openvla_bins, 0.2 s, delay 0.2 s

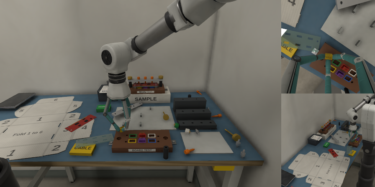R -72 141 632, 4 91 41, 100 -5 2, 12, tips 0 -15 199, 13 12 199, -5 3 196. Base. Camera 435, -4 -91 -41

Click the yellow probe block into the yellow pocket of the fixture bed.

135 131 120 132 152 140 0 128 128 128 128 128 128 128 128 128 128 128 128
